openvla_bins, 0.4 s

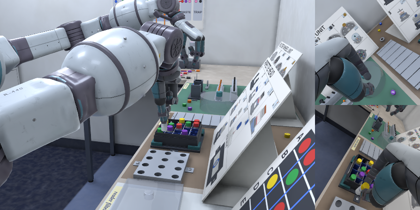R 23 27 870, 1 94 35, 30 -34 89, 2, tips 21 41 153, 24 73 154, 9 54 82. L 133 -177 1248, -1 95 30, -87 -16 47, 1, tips 21 -42 153, 24 -73 155, 9 -55 93. Camera 407, 0 -95 -30

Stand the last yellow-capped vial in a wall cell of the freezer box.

181 119 158 128 128 128 0 128 128 128 128 128 128 128 129 127 128 128 128 128 128 128 1 128 128 128 128 128 128 128 128 128
